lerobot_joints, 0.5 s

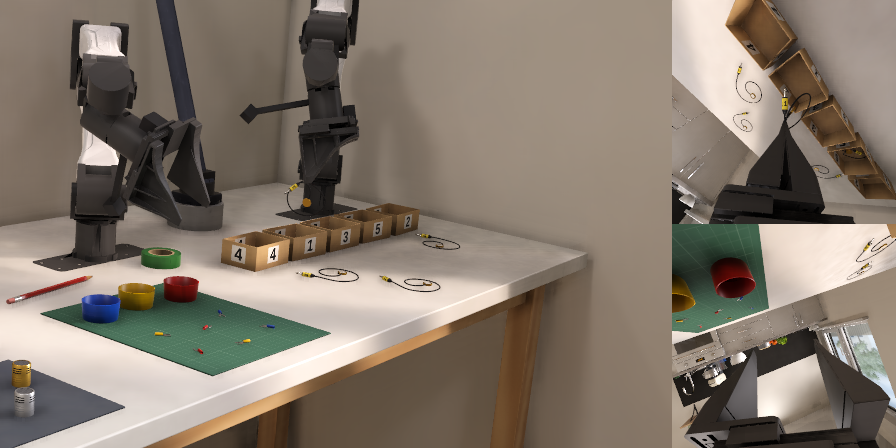R joints -41 -51 151 31 41 -23, 280 -334 125, 86 25 -43, -19 96 18, 75. L joints 58 -1 104 60 102 94, 238 6 132, 33 -12 -94, -57 76 -30, 0. Camera 1324 -1508 471, -54 81 -22, 81 57 9
{"right_j1.pos": -40.8, "right_j2.pos": -50.8, "right_j3.pos": 151.1, "right_j4.pos": 31.3, "right_j5.pos": 40.8, "right_j6.pos": -22.7, "right_grip.pos": 100, "left_j1.pos": 57.6, "left_j2.pos": -0.8, "left_j3.pos": 104.3, "left_j4.pos": 59.8, "left_j5.pos": 102.2, "left_j6.pos": 94.3, "left_grip.pos": 0}

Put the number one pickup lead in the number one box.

{"right_j1.pos": -40.8, "right_j2.pos": -50.8, "right_j3.pos": 151.1, "right_j4.pos": 31.3, "right_j5.pos": 40.8, "right_j6.pos": -22.7, "right_grip.pos": 100, "left_j1.pos": 60.2, "left_j2.pos": -1.9, "left_j3.pos": 105.8, "left_j4.pos": 59.5, "left_j5.pos": 102.7, "left_j6.pos": 98.2, "left_grip.pos": 0}
